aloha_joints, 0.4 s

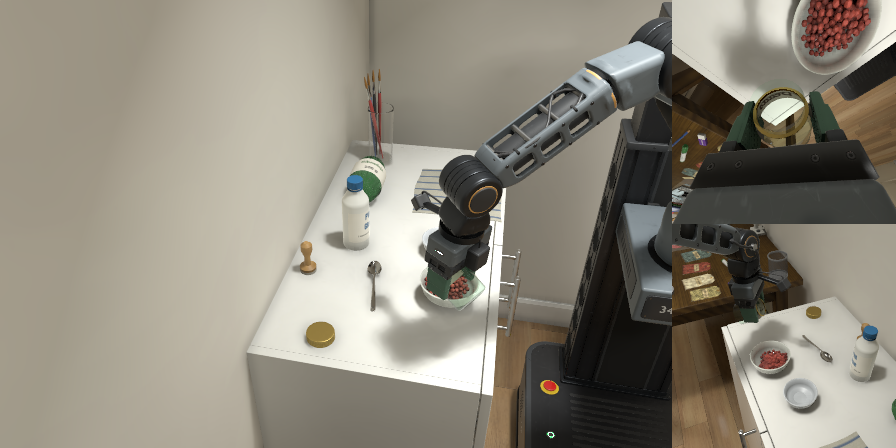R joints 57 31 90 -6 56 -111, 318 -435 127, -5 -8 -100, -84 55 0, 58. Torso joints 444. Camera 1096 -401 790, -78 -23 -58, -25 97 -4
[1.003, 0.539, 1.579, -0.103, 0.986, -1.939, 0.62, 0.444]

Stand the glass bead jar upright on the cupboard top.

[0.884, 0.527, 1.673, -0.471, 0.836, -1.680, 0.50, 0.444]
